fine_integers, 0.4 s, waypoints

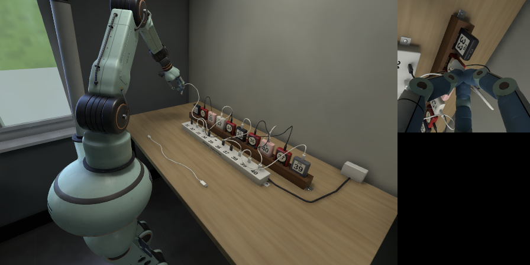R 500 387 231, 55 -1 -84, 83 -9 54, 0, tips 0 -8 148, 6 3 147, -6 3 147. Base. Camera -100 -619 556, 53 71 -48, 81 -58 3
50014,38683,23130,19848,18112,5842,0,0,-765,14771,643,293,14713,-579,251,14717,0,0,0

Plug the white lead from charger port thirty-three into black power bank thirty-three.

58258,37827,18497,17807,17922,6610,0,0,42,14379,-227,-174,14244,312,-158,14208,2,1,0
